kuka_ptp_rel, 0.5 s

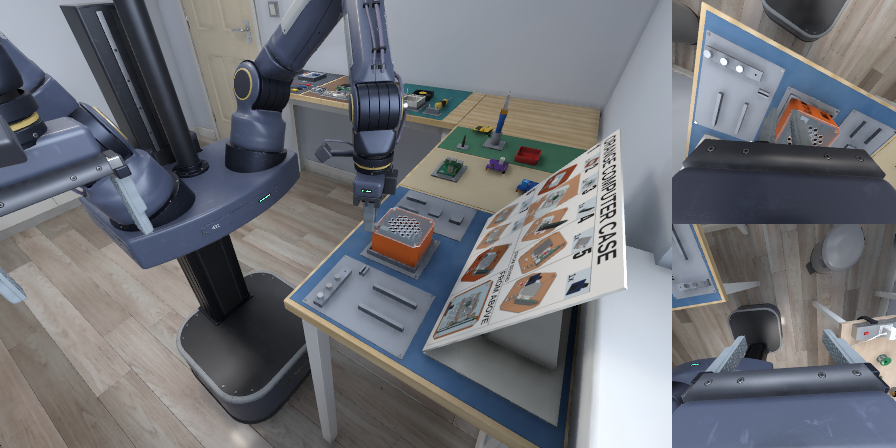R joints 5 1 2 108 -21 72 4, 363 -300 273, 0 0 -100, 0 -100 0, 110. L joints -1 42 20 101 -42 53 -108, 458 99 103, 0 0 -100, -41 91 0, 18. Torso joints 532. Base. Camera 716 -311 484, -50 60 -62, 78 62 -4

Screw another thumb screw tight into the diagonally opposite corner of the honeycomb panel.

L: PTP_REL {A1 -13.58, A2 1.89, A3 -12.74, A4 -1.30, A5 9.55, A6 -4.81, A7 55.26}
